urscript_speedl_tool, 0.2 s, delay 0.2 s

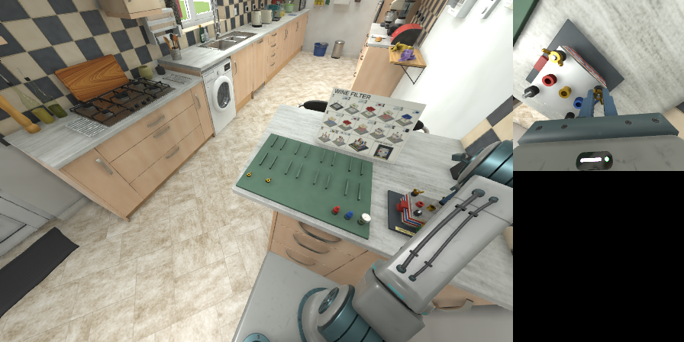R 717 558 333, 0 100 0, 91 0 41, 15. Base. Camera 669, 0 76 65, 100 0 0

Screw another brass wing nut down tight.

speedl(in_tool([0.000, 0.000, -0.002, 0.01, 0.03, 1.94]), a=5)
rq_move(240)
set_base([0.000, 0.000, 0.00])
